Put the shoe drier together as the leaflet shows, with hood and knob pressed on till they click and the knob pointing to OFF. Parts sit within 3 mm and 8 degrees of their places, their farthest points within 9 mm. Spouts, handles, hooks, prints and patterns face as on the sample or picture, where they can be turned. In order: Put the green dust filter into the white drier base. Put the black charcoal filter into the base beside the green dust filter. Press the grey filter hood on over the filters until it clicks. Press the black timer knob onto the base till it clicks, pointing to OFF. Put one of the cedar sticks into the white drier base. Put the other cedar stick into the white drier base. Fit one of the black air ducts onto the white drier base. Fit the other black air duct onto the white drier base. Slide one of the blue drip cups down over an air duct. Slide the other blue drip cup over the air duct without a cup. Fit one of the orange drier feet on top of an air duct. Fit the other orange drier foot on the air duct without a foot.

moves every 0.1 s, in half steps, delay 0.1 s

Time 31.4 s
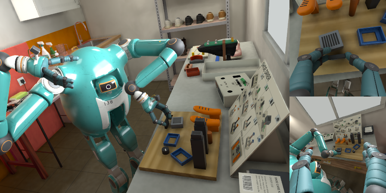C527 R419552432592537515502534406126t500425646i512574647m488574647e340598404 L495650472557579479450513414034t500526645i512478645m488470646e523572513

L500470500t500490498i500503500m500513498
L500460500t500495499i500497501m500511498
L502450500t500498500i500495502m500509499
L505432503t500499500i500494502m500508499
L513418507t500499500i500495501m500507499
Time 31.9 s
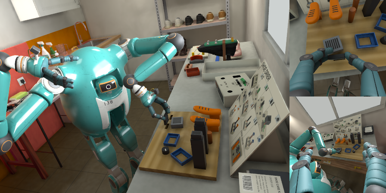C527 R419552432592537515502534406126t500425646i512574647m488574647e340598404 L496640472557580479450513414034t500526645i512480645m488469647e524567514

L540426520500498498500t500499500i500496501m500505499e521440555
L569442536500494498500t500499500e532448584
L588466545500494500500i500498501m500504499e538468604
L594482546500494500500i500498500e534482612
L597492547500494500500t500499499m500503499e525492612
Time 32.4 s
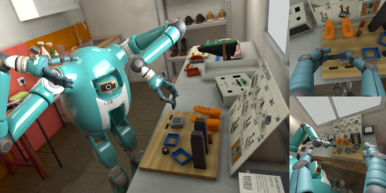C527 R419552432591537515502534406126t500425646i512574647m488574647e340598404 L511625480558579481453513413038t500528646i512475647m488470647e531553532

L597494547500494498500e517492612
L597500549500494498500e510498608
L597496547500494500500t500496499i500501500m500504499e501496603
L595498547500494500500t500493499i500504500m500507499e495498594
L595496547500494500500t500491498i500506499m500509498
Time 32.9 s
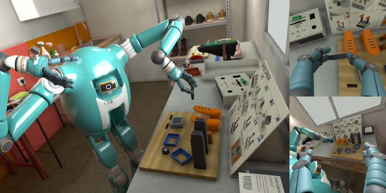C527 R419552432592537515502534406126t500425646i512574647m488574647e340598404 L535624491559579484457513411038t500528645i512474646m488471647e535552562

L595496547500492500500i500504499
L597498547500492500500t500495499i500501500m500507499
L595496547500494498500t500497499i500498500m500506499
L597496547500494498500t500498499m500505499
L595496547500494500500t500499500i500497500m500505499
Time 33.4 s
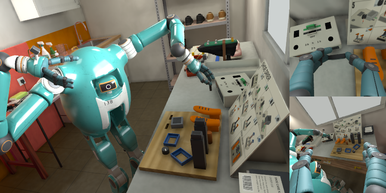C527 R419552432592537515502534406126t500425646i512574647m488574647e340598405 L561623504560579488463514408035t500527645i512478646m488470647e532552582

L595498547500494500500m500504499
L594498546498494500500m500505499e490494522
L595498547498494500500t500496499
L595500547500494498500t500495499i500501500m500506499
L592508546500494498500
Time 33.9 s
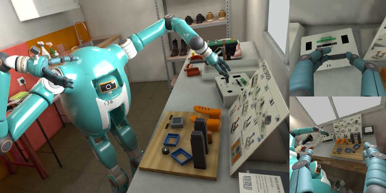C527 R419552432592537515502534406126t500425646i512574647m488574647e340598404 L590622518560579491469513406037t500528645i512476646m488471647e529552589

L581520539500496500500
L564530531500496500500t500497499m500505499
L539534518i500499500
L516530508t500498500m500504500
L503518503
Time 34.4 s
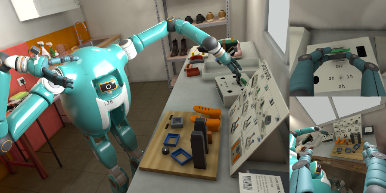C527 R419552432592537515502534406126t500425646i512574647m488574647e340598404 L606629527561579494472514405037t500528645i512476646m488471647e531556588

Lt500497499m500506499
Lt500497499m500505499
Lm500504499
Lt500498500
Lt500497500
Lm500505499
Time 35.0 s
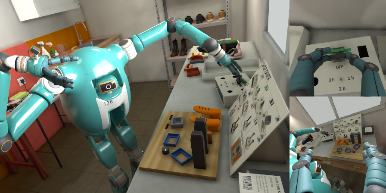C527 R419552432592537515502534406126t500425646i512574647m488574647e340598404 L606630527561579494472514405038t500528646i512476646m488471647e531556587

Lm500504499
Lt500498499
L502506499502500500500i500499500m500503499
L502512499504500501500i500499501
L500514500m500504499
L500514502t500495499i500502500m500506499
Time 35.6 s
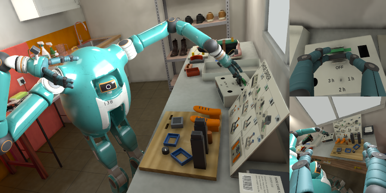C527 R419552432592537515502534406126t500425646i512574647m488574647e340598404 L607632526561579495472515405038t500528645i512475646m488471647e531557586

L500518500t500494499i500503499
L500520500
L500524500t500496499i500501500m500505499
L500524500t500498499i500499500m500505499
L500524500t500498500
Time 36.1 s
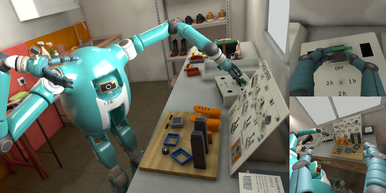C527 R419552432592537515502534406126t500425646i512574647m488574647e340598404 L607637527561579495472515405036t500527645i512477646m488471647e532559585

L500520500t500498500i500498500m500504499
L500514500t500498500
hold
hold
Lt500499500m500502500
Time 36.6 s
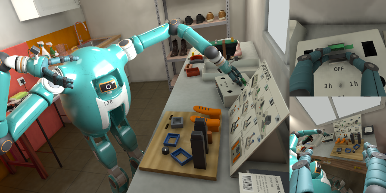C527 R419552432592537515502534406126t500425646i512574647m488574647e340598404 L607641527561579495472515405038t500528646i512475646m488471647e533560584

Lt500501500i500501500m500501500
Lt500502500i500499500m500499500
Lt500503500i500497500m500497500
Lt500504500i500495500m500496500
Lt500506500i500493501m500496500
Lt500506500i500492501m500499500
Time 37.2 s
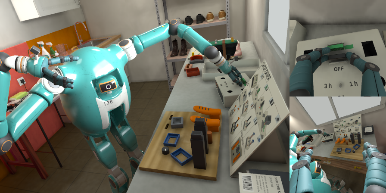C527 R419552432592537515502534406126t500425646i512574647m488574647e340598404 L607641527561579495472515405043t500530646i512473646m488467647e533560584

Lt500506500i500493501
Li500497500
hold
L500492500i500501500
L496476499
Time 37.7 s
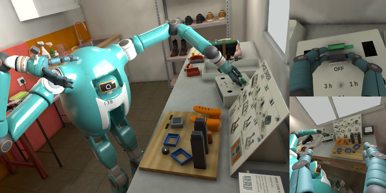C527 R419552432592537515502534406126t500425646i512574647m488574647e340598404 L607641527561579495472515405051t500535645i512466646m488467647e533560584

L484466492502506500500t500509500i500492500m500491500
L459468481505514505500t500509500i500490500m500490500e491476512
L440476468506524508500t500507500i500491500
L427488461508530508500
L422494458508534508500
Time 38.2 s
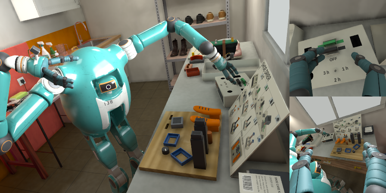C527 R419552432592537515502534406126t500425646i512574647m488574647e340598404 L597634522557582490459517410069t500544645i512458646m488458647e531556587

L422496456508534510500m500499500
L422496456508534510500
L421498455508534510500
L421498455508534510500
L421496455508534510500e503490486
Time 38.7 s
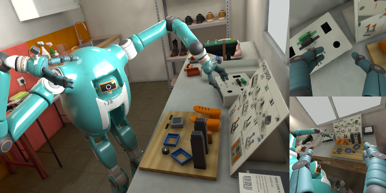C527 R419552432592537515502534406126t500425646i512574647m488574647e340598404 L575633509544587480432518429071t500545645i512457646m488457647e530554588

L421496455508534510500e505490481
L421496455508534510500e505490479
L422496456508534510500
L422496456508534510500
L421500455508534510500
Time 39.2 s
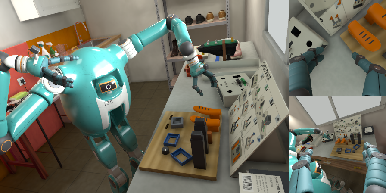C527 R419552432592537515502534406126t500425646i512574647m488574647e340597404 L553632497529592475412516456071t500545645i512457646m488457647e531552583

L421496453506534510500
L421496453508534510500
L423496454508534510500e507490446
L422498456508534510500
L421500455508534510500
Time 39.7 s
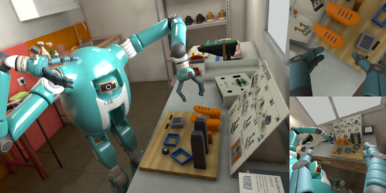C527 R419552432592537515502534406126t500425646i512574647m488574647e340598404 L531631485512596475401509487071t500545645i512457646m488457647e534551571

L421510455508532510500
L421522453508532510500
L434538461506528508500
L452552471505522505500e502524443
L471554482501514504500e502524461
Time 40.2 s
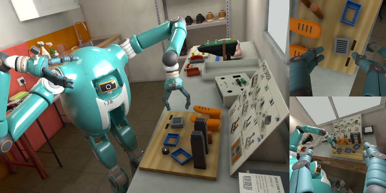C527 R419552432591537515502534406126t500425646i512574647m488574647e340598404 L513635474499598479401502513071t500545645i512457646m488457647e535553553

L489544493
L498528500
hold
hold
hold
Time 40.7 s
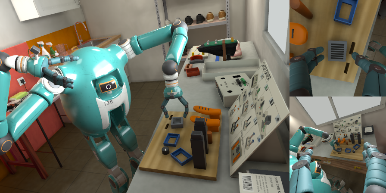C527 R419552432592537515502534406126t500425646i512574647m488574647e340598404 L509645472496598480402500520071t500545645i512457646m488457647e536558548

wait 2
L502512500
L502522500i500501500
L500530500t500495500i500504500m500503500
L500530498t500498500i500501500m500501500
L500526498t500494500i500504500m500504500
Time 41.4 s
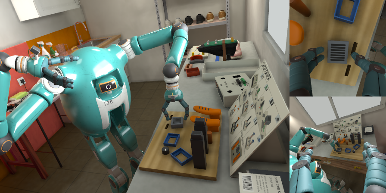C527 R419552432592537515502534406126t500425646i512574647m488574647e340598404 L509649472496598480402500519069t500544646i512458646m488457647e536560547

L500520498t500501500i500499500m500500499
L500512500t500501500i500499500m500500499
Lm500499500
L500500500
Lt500496500i500504500m500504500
Lt500493500i500507500m500507500
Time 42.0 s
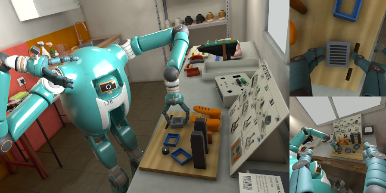C527 R419552432592537515502534406126t500425646i512574647m488574647e340598404 L509653472496598480402500520067t500542646i512458646m488458646e536563546

Lt500492499
Lt500498500i500503500m500503500
Lt500499500m500501500
Lt500487498i500510499m500510499
Lt500475493i500519496m500519496
Lt500469490i500524494m500524494
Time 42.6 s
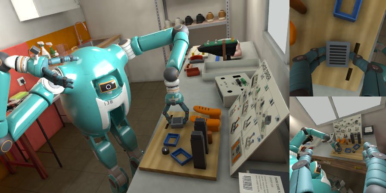C527 R419552432592537515502534406126t500425646i512574647m488574647e340598404 L509653472496598480402500520055t500536645i512464647m488464646e536563546

L500496500
L500482500t500469490i500525494m500525494
L500464500
L501440502500498500500
L507424504500496500500e495454521
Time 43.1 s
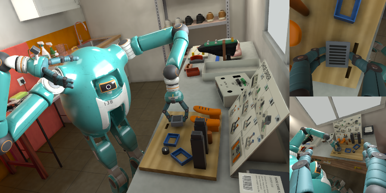C527 R419552432592537515502534406126t500425646i512574647m488574647e340598404 L509649472496598480402500519052t500534645i512465646m488465646e536561547

L531424518500486500500
L554436532500474500500
L570458540500466500500
L576476542500464500500
L576492542502464500500
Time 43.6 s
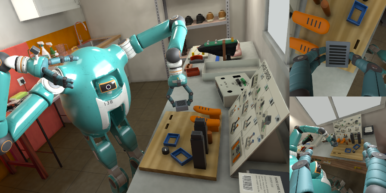C527 R419552432592537515502534406126t500425646i512574647m488574647e340598404 L517633477499598479400500506052t500534645i512465646m488465646e535552559

L576496542502464500500
L578498542500462498500e494494542
L580498543500462498500e493494537
L578498542500464500500e494498533
L578498542500464500500
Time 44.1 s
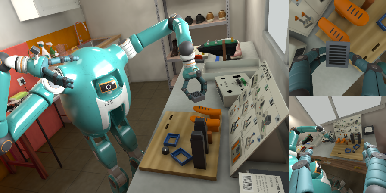C527 R419552432592537515502534406126t500425646i512574647m488574647e340598404 L538631488506598481404500471052t500534645i512465646m488465646e534551572

L576500542500464498500
L576498542500464498500
L578498542500464500500
L578498542500462500500
L578498542500462500500
